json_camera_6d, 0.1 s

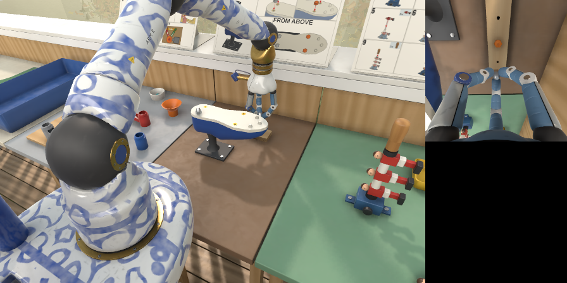R 157 -93 903, 7 78 62, 87 -36 35, 11, tips 0 -13 147, 12 7 147, -12 7 147. Base. Camera 589, -7 -79 -61
{"arm": {"position": [0.157, -0.093, 0.903], "rotation": [-0.497, -0.515, 0.699, 0.865, -0.355, 0.354], "gripper": 0.011, "thumb": [0.000, -0.013, 0.147], "index": [0.012, 0.007, 0.147], "middle": [-0.012, 0.007, 0.147]}, "base": [0.000, 0.000, 0.000]}

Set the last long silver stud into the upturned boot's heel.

{"arm": {"position": [0.135, -0.124, 0.875], "rotation": [-0.700, -0.408, 0.586, 0.711, -0.472, 0.521], "gripper": 0.000, "thumb": [0.000, -0.006, 0.143], "index": [0.002, 0.001, 0.141], "middle": [-0.002, 0.000, 0.141]}, "base": [0.000, 0.000, 0.000]}
